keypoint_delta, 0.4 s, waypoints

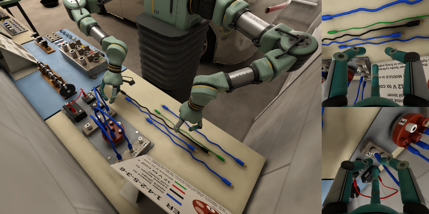R -245 587 486, -27 87 -41, -47 -49 -74, 18, tips 0 -15 144, 16 10 146, -14 9 146. L 110 576 330, -15 99 -1, 93 14 -35, 52, tips 0 34 147, 29 -17 146, -30 -17 147. Base. Camera 1535, 1 80 60, 100 -2 0

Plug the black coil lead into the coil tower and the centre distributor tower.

R511485540516512529517507497t500492502i504502501m495503501 L526510486530494482527512501t500500500i500500500m500500500 B500500500
